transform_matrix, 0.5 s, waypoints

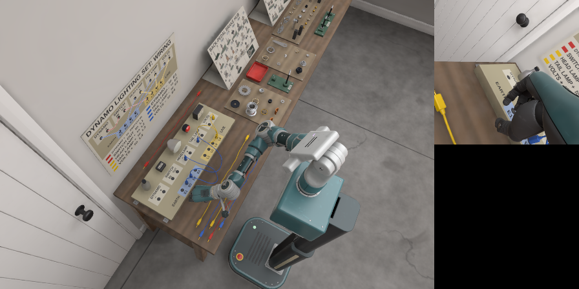R 437 95 52, 30 2 -95, 79 55 26, 13, tips 15 27 124, 15 67 126, 7 43 74, -10 40 65, -22 39 59. Base. Camera 161 444 1482, 21 -41 -89, -87 -49 2
matrix: -0.528 0.794 0.300 0.437 0.835 0.550 0.015 0.095 -0.153 0.259 -0.954 0.052; gripper: 0.013; thumb: 0.015 0.027 0.124; index: 0.015 0.067 0.126; middle: 0.007 0.043 0.074; ring: -0.010 0.040 0.065; little: -0.022 0.039 0.059
base: 0.000 0.000 0.000

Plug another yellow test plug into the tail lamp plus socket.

matrix: -0.216 0.975 0.048 0.385 0.895 0.178 0.409 0.143 0.391 0.131 -0.911 0.035; index: 0.015 0.067 0.125; middle: 0.006 0.043 0.074; ring: -0.010 0.040 0.066; little: -0.021 0.039 0.060
